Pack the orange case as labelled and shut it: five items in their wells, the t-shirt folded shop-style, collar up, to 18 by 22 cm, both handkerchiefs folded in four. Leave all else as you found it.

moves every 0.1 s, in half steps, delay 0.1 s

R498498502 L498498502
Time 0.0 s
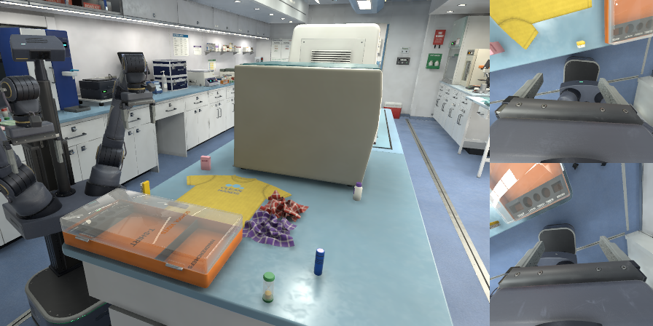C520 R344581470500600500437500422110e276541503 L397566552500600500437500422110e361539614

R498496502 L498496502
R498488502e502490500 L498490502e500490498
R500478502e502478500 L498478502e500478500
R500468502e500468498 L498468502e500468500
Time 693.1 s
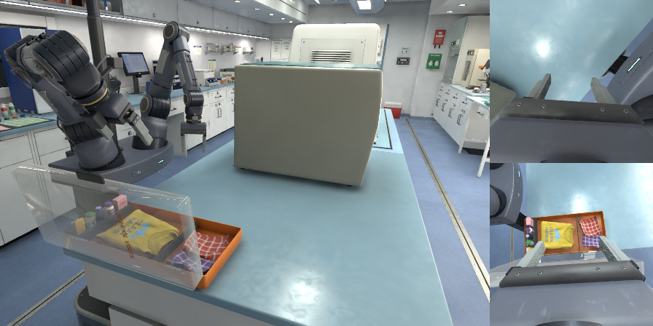C520 R431546429523581554592500462108e366502456 L444603580497600492401496487079e423479622

B499499500
hold
B499499500
B494493500
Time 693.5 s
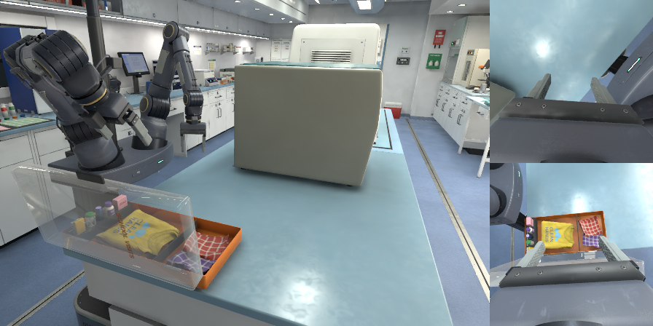C520 R431546429523581554592500462108e366502456 L443603580497600492401496487079e422479622

B484483500
B475474500
B471470500
B476474500
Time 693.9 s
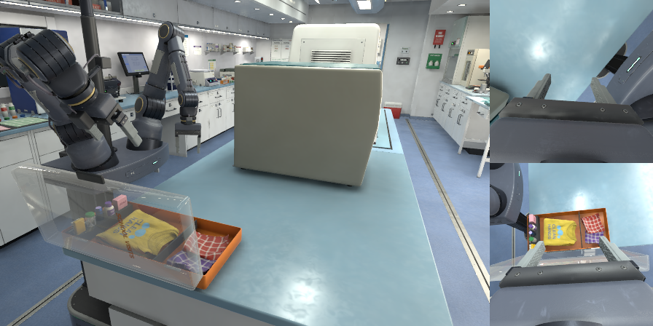C520 R420546424523581554592500462108e353502450 L433603576497600492401496487079e410479617

B485484500
hold
hold
hold
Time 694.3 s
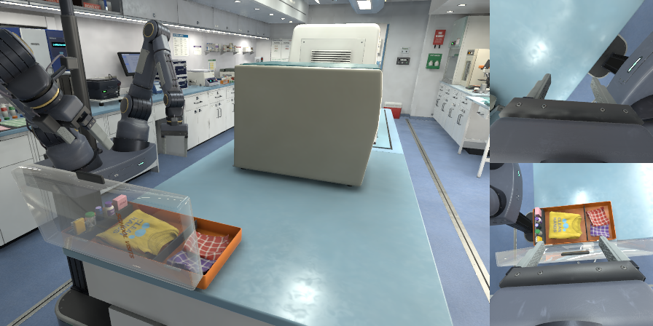C520 R413546421523581554592500462108e349502448 L426603572497600492401496487079e405479615

hold
hold
hold
hold
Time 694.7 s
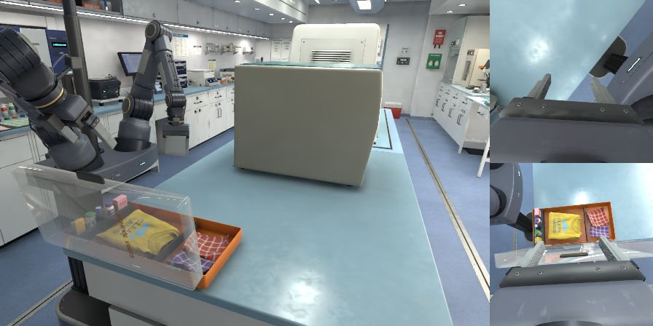C520 R413546421523581554592500462108e348502448 L426603572497600492401496487079e405479614

hold
hold
hold
R496502494502500500500
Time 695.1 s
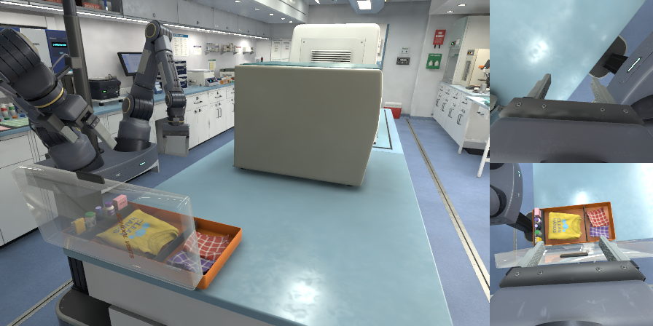C520 R414546421523581554592500462108e348502448 L426603572497600492401496487079e405479614

R493506486504500498500
R489514477504500498500
R488518473506500496500
R488522473508500497500
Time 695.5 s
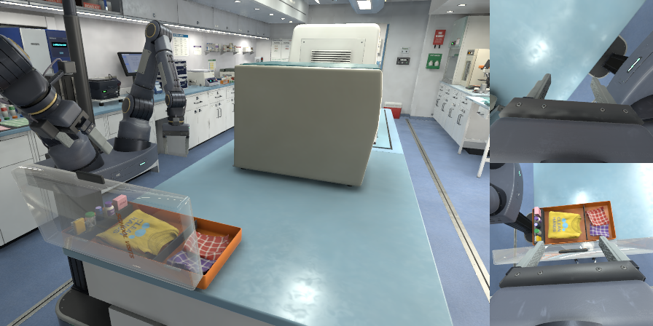C520 R412549416524578557592500462108e350507444 L426603572497600492401496487079e405479614

R490526475510500497496
R493530484510498495500
R495534492510498495493
R498536502508500497500
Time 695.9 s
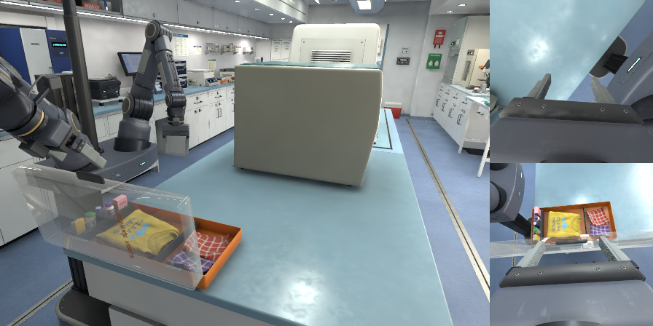C520 R411556411526573564593500463104e351514439 L426603572497600492401496487079e405479615

R503536510506500498495
R505532516504500498500
R505524518
R503514516502500498500
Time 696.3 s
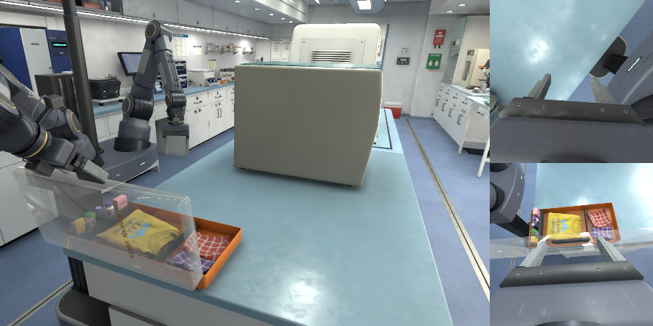C520 R412563414526570566593500463099e350515438 L426603572497600492401496487079e405479615

R503510514
hold
hold
hold
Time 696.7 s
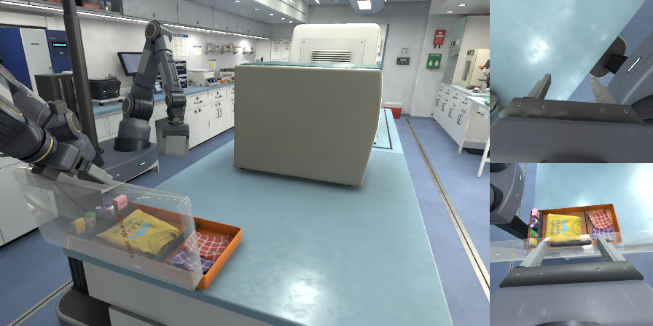C520 R412565415527569567593500463099e349515438 L426603572497600492401496487079e405479614

R500500504500500500489
R500500506500500500471
hold
hold
hold
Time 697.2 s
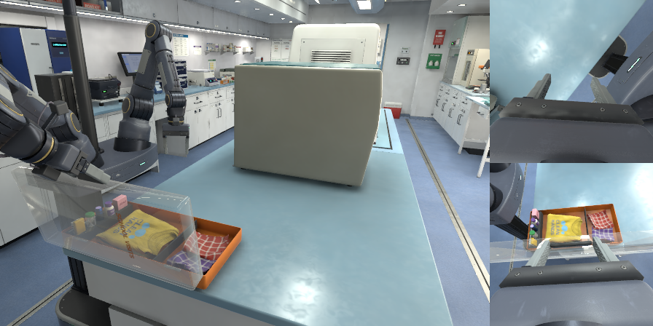C520 R412565416527569567593500463080e349515438 L426603572497600492401496487079e405479614

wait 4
R500498502
hold
hold
hold
R501498508496502502500
R505496514494502502500
R509494523490502503500
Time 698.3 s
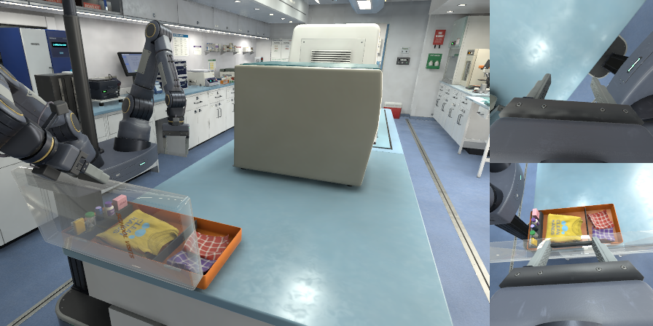C520 R413565417526571566593500463080e349513439 L426603572497600492401496487079e405479614

R512494531486502505500
R514494535484502507500
R515494539484502507500
R515496541482502507500
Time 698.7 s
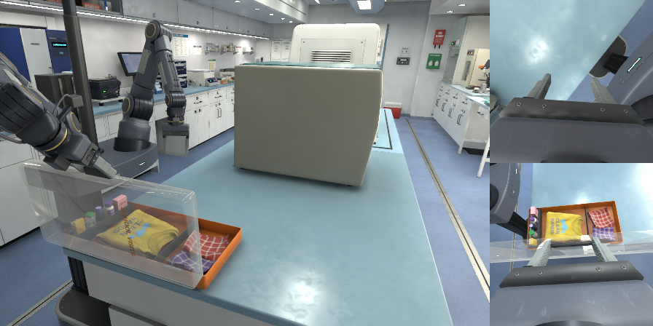C520 R415564423523577559593500463080e348505445 L426603572497600492401496487079e405479614

R517498543482502507500
R517500545482500507500
R519502547482500507500
R519504545482500507500
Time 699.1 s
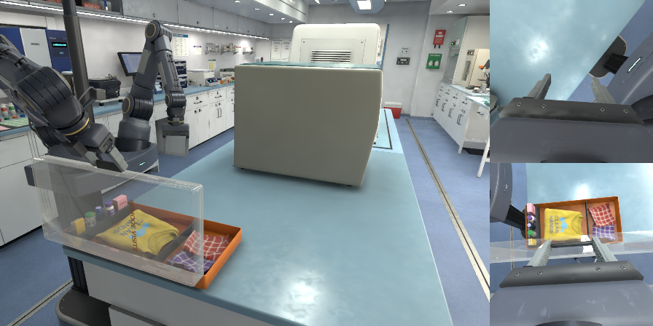C520 R419563433518587546593500463080e347497452 L426603572497600492401496487079e405479614

R517506545482500507500
R517508545482500507500
R517510543484500507500
R517512543484500507500
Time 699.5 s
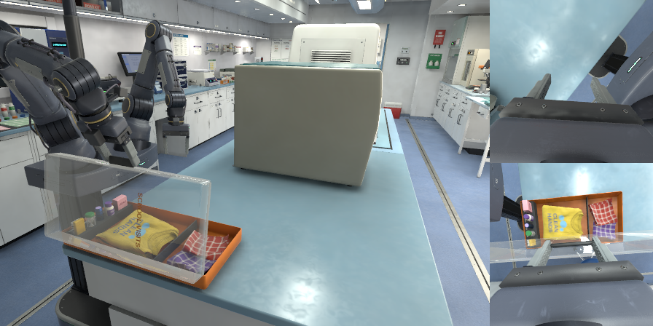C520 R422564441514593534593500463080e348492458 L426603572497600492401496487079e405479614

R517514543484500507500
R517516543484500507500
R517518543484500507500
R515518541484502507500
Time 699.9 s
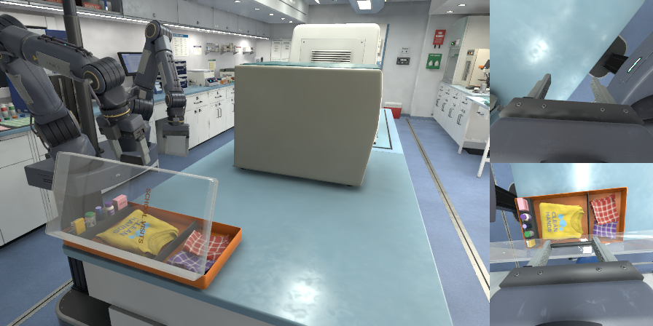C520 R426567450508598520593500463080e350489463 L426603573497600492401496487079e405479614

R514518535486502507500
R514520533488502505500
R512518531490502505500
R510516525492502503500
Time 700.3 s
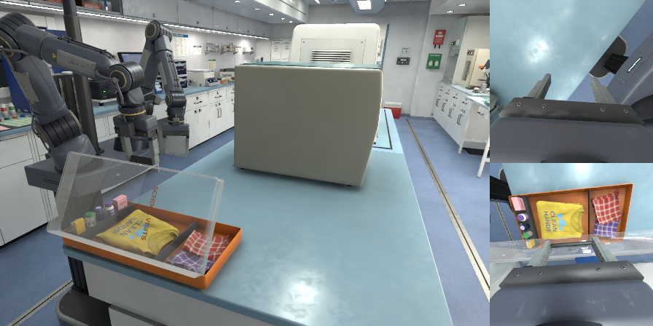C520 R430571458502600506593500463080e354489465 L426603573497600492401496487079e405479614

R507514518494502504500
R503508510
hold
R500502500
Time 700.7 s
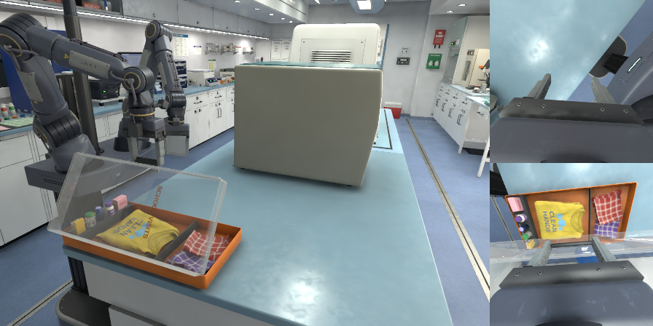C520 R430573461501600502593500463080e356489465 L426603573497600492401496487079e405479614

hold
R500504502
R503508508500502500500
R505512514496502502500
R509516523492502503500
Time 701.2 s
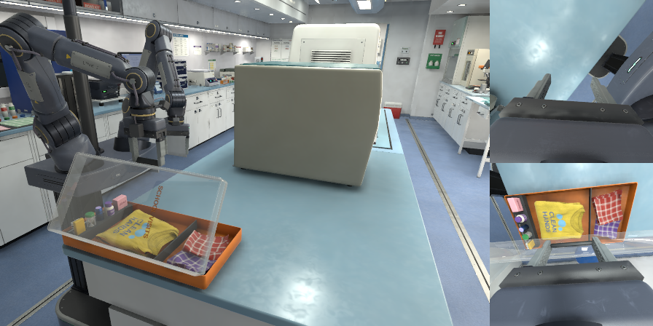C520 R431574462500600499593500463080e358489466 L426603573497600492401496487079e405479614

R510520527490502505500
R510522531488502505500
R512526533488502505500
R510526533488502505500
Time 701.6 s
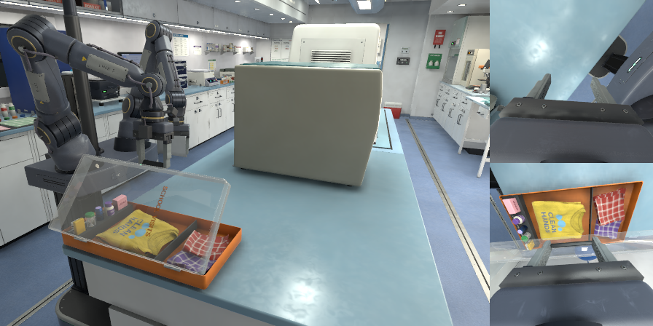C520 R434578468495599487593500463080e365490468 L426603572497600492401496487079e405479614

R510528531486502505500
R510530533486502507500
R510530531486502505500
R508530529488502505500
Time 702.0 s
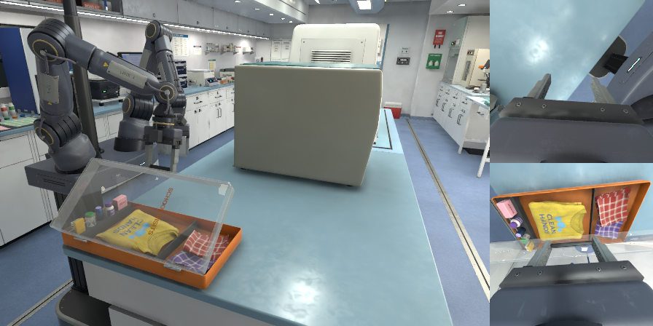C520 R436586475489596473593500463080e375492472 L426603572497600492401496487079e405479615

R508530529488502505500
R508532529488502505500
R508534529486502505500
R506534526488502505500
